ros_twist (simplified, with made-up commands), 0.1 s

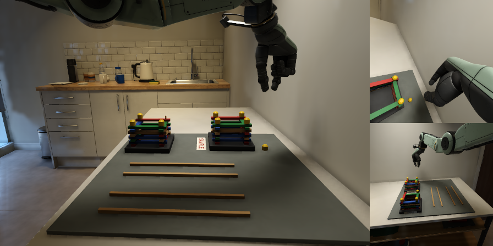R 870 299 211, 0 0 -100, 85 53 0, 11, tips 20 35 148, 21 78 150, 8 53 89, -13 49 80. Base. Camera 605 -366 284, 2 96 -26, 100 -3 -2

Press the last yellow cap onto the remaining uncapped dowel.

twist: {linear: {x: 0.000, y: 0.000, z: -0.114}, angular: {x: 0.00, y: 0.00, z: 0.00}}
gripper: {position: 0.011}
thumb: {thumb_x: 0.000, thumb_y: 0.000, thumb_z: 0.000}
index: {index_x: 0.000, index_y: 0.000, index_z: 0.000}
middle: {middle_x: 0.000, middle_y: 0.000, middle_z: 0.000}
ring: {ring_x: 0.000, ring_y: 0.000, ring_z: 0.000}
cmd_vel: {linear: {x: 0.000, y: 0.000}, angular: {z: 0.00}}
